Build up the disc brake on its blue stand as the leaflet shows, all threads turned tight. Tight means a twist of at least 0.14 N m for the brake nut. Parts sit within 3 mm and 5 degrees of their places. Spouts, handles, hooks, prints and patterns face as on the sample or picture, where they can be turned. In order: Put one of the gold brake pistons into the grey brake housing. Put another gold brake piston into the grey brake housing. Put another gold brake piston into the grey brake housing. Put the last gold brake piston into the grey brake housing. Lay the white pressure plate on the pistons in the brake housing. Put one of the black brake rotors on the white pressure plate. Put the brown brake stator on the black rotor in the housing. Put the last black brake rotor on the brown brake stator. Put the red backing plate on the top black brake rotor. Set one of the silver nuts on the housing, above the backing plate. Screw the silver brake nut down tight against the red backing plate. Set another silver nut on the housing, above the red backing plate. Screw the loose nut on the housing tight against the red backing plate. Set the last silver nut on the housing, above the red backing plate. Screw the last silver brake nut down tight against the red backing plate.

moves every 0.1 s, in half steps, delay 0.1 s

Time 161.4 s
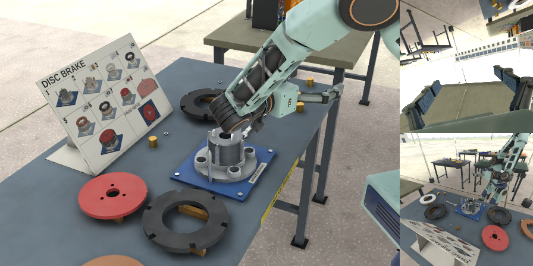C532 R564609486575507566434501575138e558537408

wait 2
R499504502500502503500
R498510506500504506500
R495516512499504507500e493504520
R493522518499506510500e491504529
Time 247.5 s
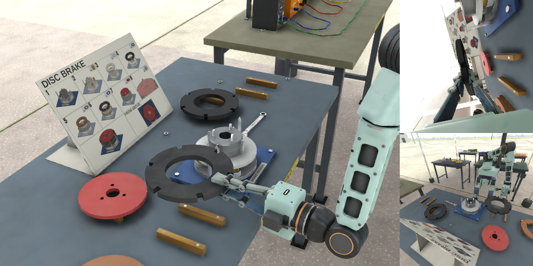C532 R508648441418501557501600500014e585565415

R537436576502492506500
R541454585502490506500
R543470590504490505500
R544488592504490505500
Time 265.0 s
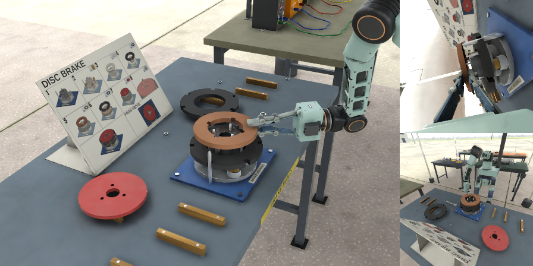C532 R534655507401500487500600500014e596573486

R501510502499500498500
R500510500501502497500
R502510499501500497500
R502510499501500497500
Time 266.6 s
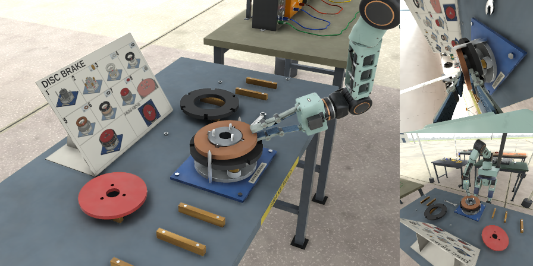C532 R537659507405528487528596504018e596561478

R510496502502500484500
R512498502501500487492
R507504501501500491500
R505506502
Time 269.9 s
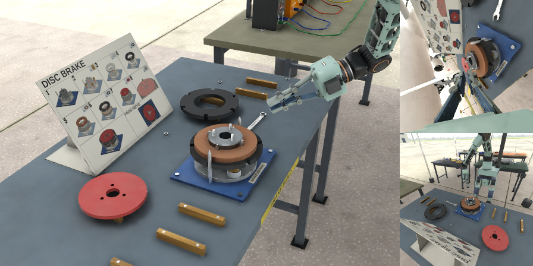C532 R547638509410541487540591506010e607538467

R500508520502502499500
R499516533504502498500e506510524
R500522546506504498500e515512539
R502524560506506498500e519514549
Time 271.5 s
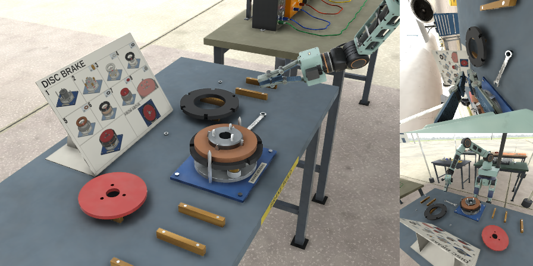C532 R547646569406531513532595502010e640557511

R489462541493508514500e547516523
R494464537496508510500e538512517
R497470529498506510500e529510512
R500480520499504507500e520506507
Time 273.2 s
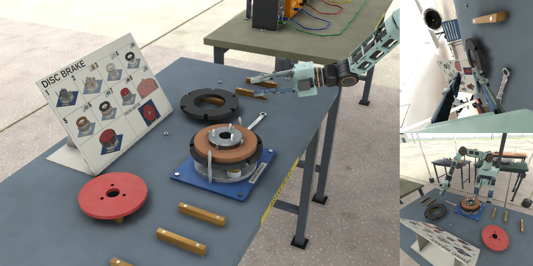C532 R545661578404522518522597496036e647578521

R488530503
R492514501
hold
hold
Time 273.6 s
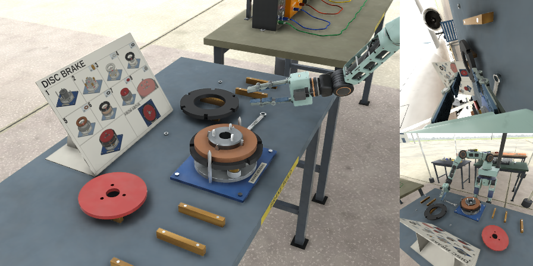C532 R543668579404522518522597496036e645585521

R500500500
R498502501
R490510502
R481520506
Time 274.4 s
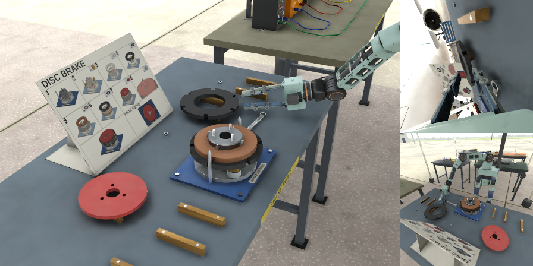C532 R537673580404522518522598495036e641592521

R475508507
R474506505
R476508504
R476506504
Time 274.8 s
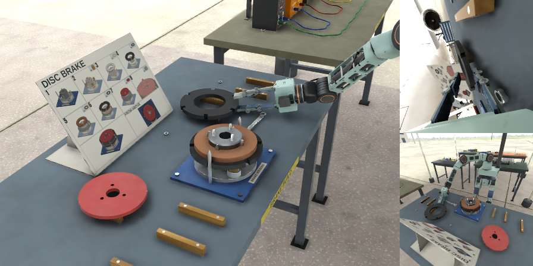C532 R531675582404522518522598495036e637597520

R476504506
R478504505500500500495
R488498503502500504500
R498494501503500507489
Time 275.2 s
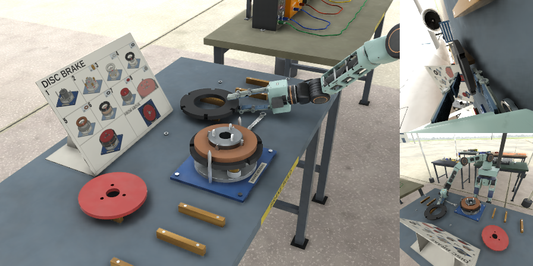C532 R526676583404522518522597495036e633601518

R501486502503500512500
R500484500503500512493
R502486499503500512500
R502490499501500508500
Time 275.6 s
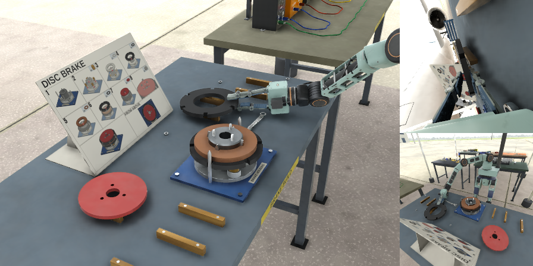C532 R526674583403515518515599497020e634605519

hold
R500494500501500502500
R500496500501500502480
hold
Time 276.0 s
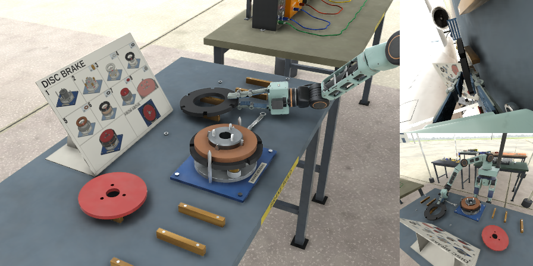C532 R526673583402511518511599497020e634606519

hold
hold
hold
hold
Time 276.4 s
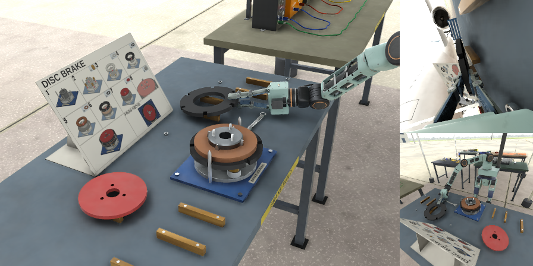C532 R526673583402511518511599497014e634606519

hold
hold
R502496499
R500486500502500504500
R501472502503500507500
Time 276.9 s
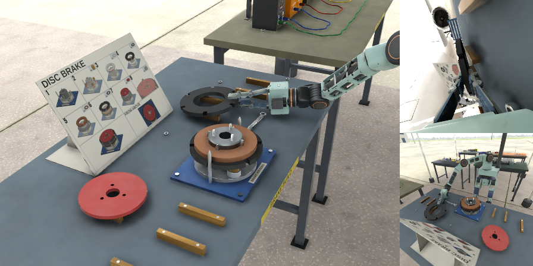C532 R526673583402511519511599497014e634606519

R501456502504500514500
R502452499503500518500
R501460497503500516500
R500468500503500512500
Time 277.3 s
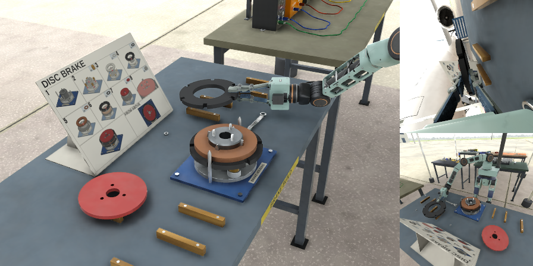C532 R526666583402504519504600499014e636603519

R499480498501500508500
R499492498501500506500e509510501
R500496500501500506500
hold
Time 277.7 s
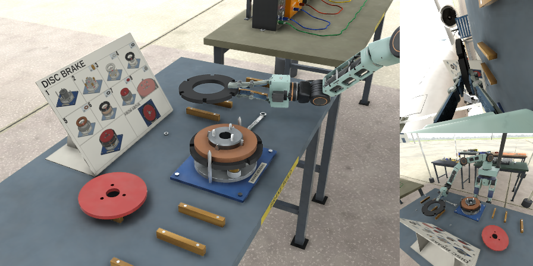C532 R526663583402502519501600499014e637603520

R502496499502500506500
R501496497502500506500
hold
R501494497
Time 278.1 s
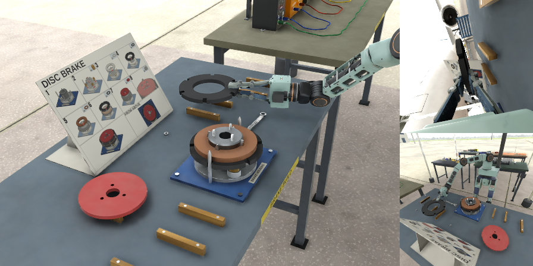C532 R526663583402500519500600499014e637604520

R501484487
R503472471501504506500
R504456453502506506500
R504446438502504504500
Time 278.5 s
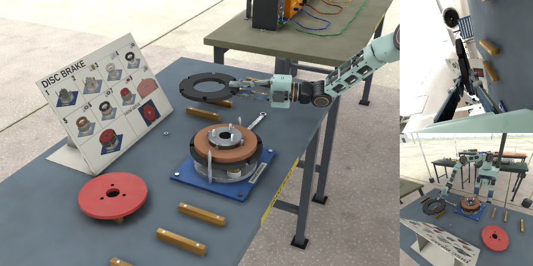C532 R526660579402500522500600499014e639599521

R506434428502504506500
R507434419501506506500
R505440411501506506500
R505448404502506506500
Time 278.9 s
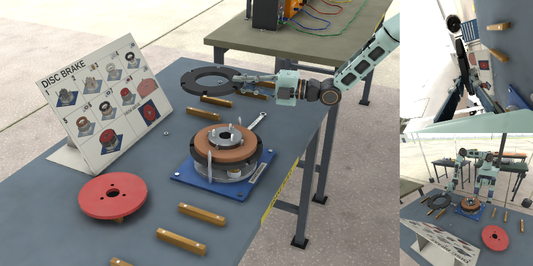C532 R528646560404500529500600499014e646577520

R505462400502506506500
R505474395502506506500
R505486394502508506500e477480486
R504494396502508506500e467494488
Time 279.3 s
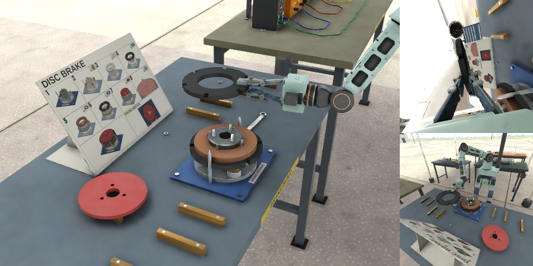C532 R529641541406500535499600500014e646569518

R504496392503508507500e465506493
R505496394503508507500e461514495
R506498391502508506500e456522495
R504496392502508506500e451530493
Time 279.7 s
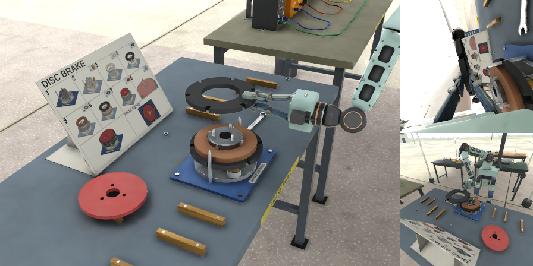C532 R531641518410499544499600500014e637569515

R504504396502508506500e444544491
R504514403503506507500
R503536425503504507500
R500552454
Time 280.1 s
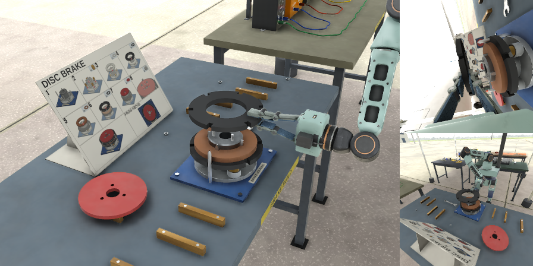C532 R533643497413497550498600501014e625577512

R500552478502500504500
R501536491
R501516497
hold
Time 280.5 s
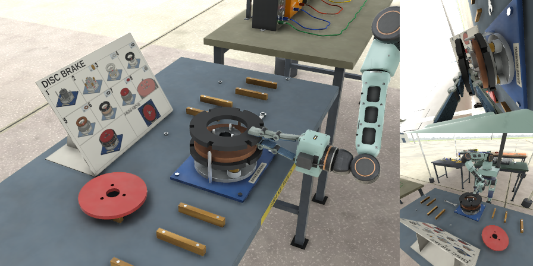C532 R533654493414497551497600501014e619590511

hold
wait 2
R500494500
hold
hold
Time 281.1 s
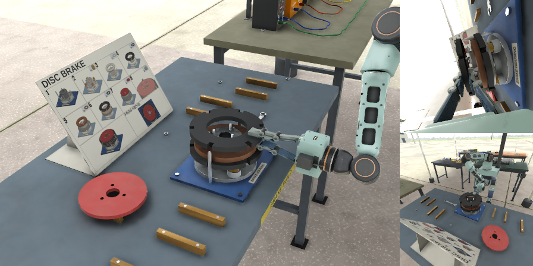C532 R533654493414497551497600501014e619590511

hold
R499498498
R499502498
R497506499
R498508501503500501500
R498508501502500499500
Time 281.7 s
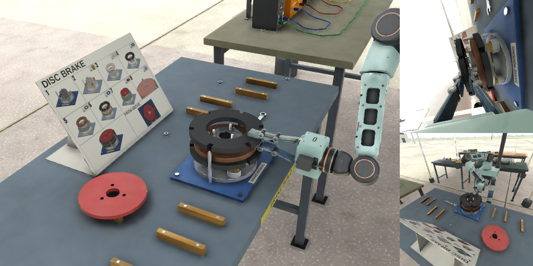C532 R532655493414497551497600501014e618591510

R498504501498500494500
R500498500493500490500
R502496499495500493500
hold
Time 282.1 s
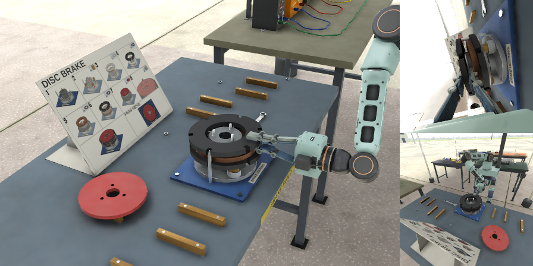C532 R532656493414506551505600497014e619588511

hold
hold
R500494500498500496510
R502492499497500493505
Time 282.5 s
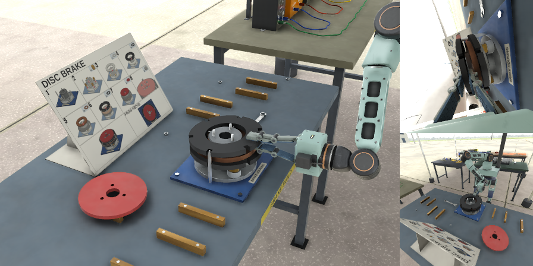C532 R532657493414507550506600496014e620587511

R509496496
R512500493
R516500491
R518500490
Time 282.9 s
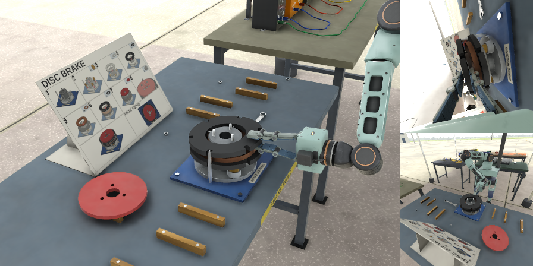C532 R533656492414511550510599495019e621584511

R518500490
R516500491
R512506493
R507514495501500502500
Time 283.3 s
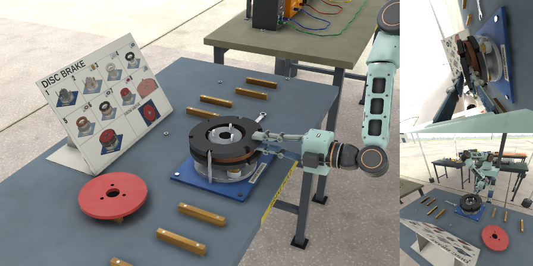C532 R536656490414511550509599495019e621585511

R503516497
R503514497501500502500
R512506493
R524502485
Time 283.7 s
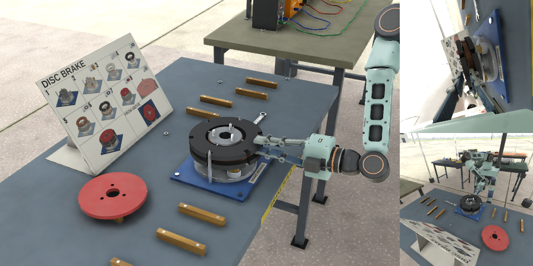C532 R537659490414509550508600495019e620589511

R530498483
R526498485
R516502491
hold
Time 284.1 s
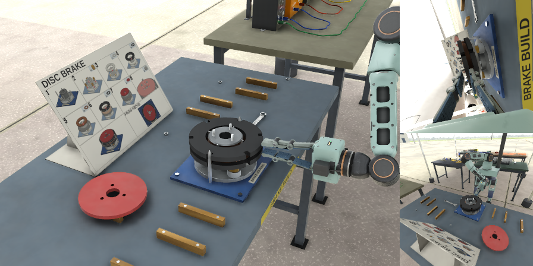C532 R542659487414509550508600495019e620590511

R500500500
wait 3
R500502500
hold
R500502500
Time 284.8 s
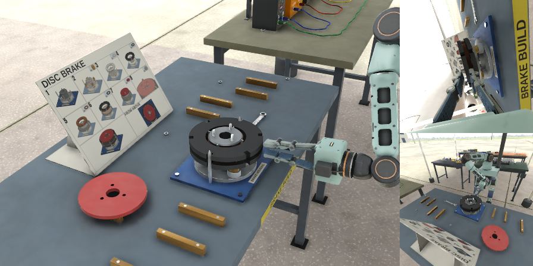C532 R543659486414509550508600495019e620591511

hold
hold
R507484495502500499500
R512472488503496497500
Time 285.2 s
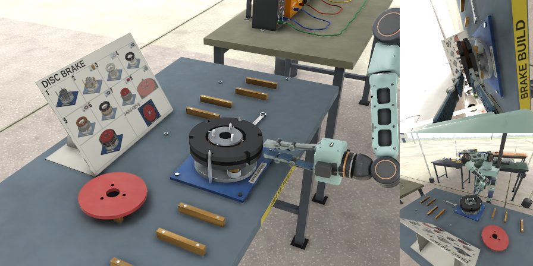C532 R543659486414509550508600496019e620591511

R507474482503490488500
R498484479505486481500
R491492480505482476500
R489498479506478473500
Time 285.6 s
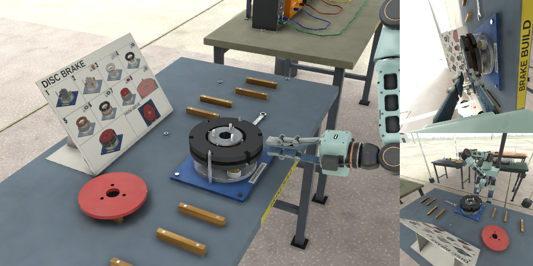C532 R544655482412517543519598500019e621581511

R488500477508476473500
R489500474508476473500
R490500476505478472500
R489500479505478472500
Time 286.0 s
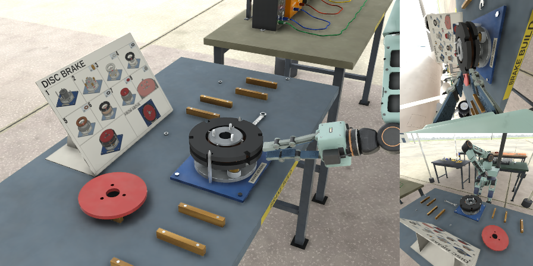C532 R541655476411535528539591512019e625560505

R489500479507478471500
R488500477507478471500
R486500478508478473500
R485500480506478473500
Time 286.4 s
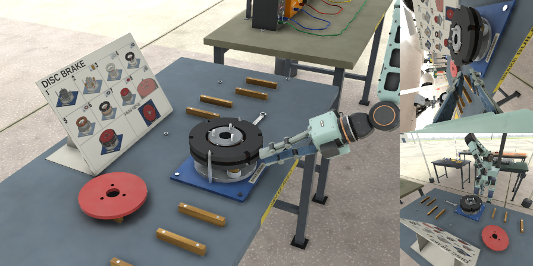C532 R539655472415550517553582523019e628547498

R481500482505478472500
R480500483507478471500
R478500483507476471500
R477500486507478471500
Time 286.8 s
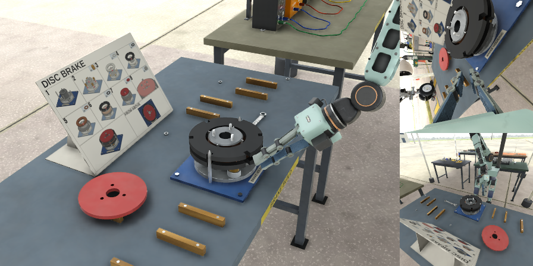C532 R535655468425566507563568537019e628535487

R473502488507478471500
R469502487508478473500
R466502491506478473500
R464500492505478472500
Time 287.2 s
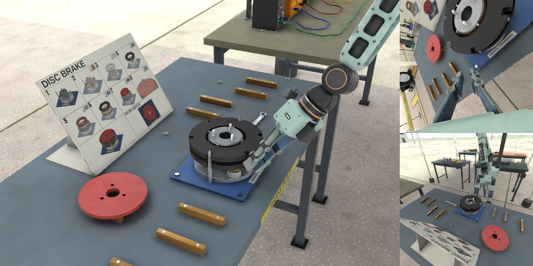C532 R527655465442581499568550554019e621528469

R462500492507478471500
R459498491508478473500
R458500494508478473500
R459502496508478473500
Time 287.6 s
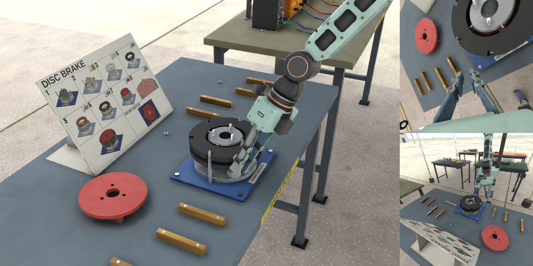C532 R519654464461592495566532567019e609531454

R459504496508478473500
R459502496508478473500
R459502496508478473500
R459502496509478475500
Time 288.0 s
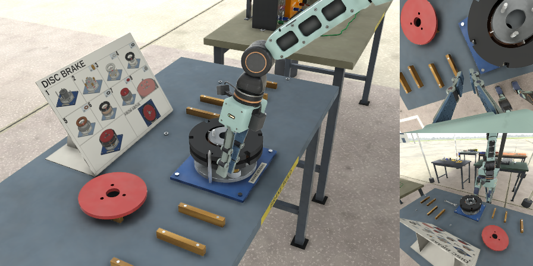C532 R511655463479598495560517578019e600539450

R462502497508480477500
R469500498507484480500
R476500499504488485500
R484500498502492490500
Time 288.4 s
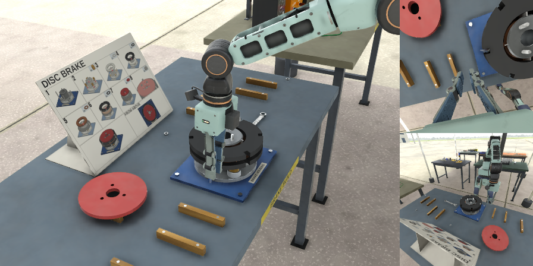C532 R504655462497600499550503586019e589555448

R490500498
R497498499500498500500
R500498500
hold
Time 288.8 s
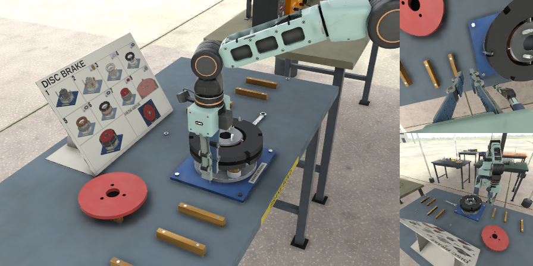C532 R502655462500600500548501588019e585561448

B501500500
B507501500
B519504500
B532508499
B543510499
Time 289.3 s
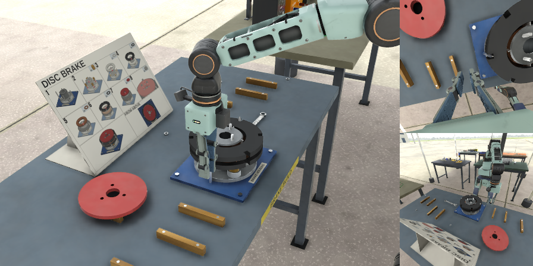C532 R499654463499600500548501588019e582560449

B553512499
B558513499
B560514499
B559514500
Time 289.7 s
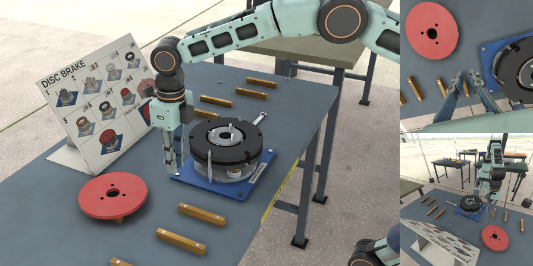C532 R474655471499600499548501588019e554561457

B556513500
B550511499
B539509499
B527506499
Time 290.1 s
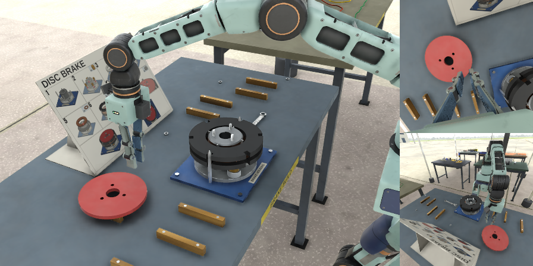C532 R453655477500600499548501588019e536561462

B514503500
hold
hold
hold
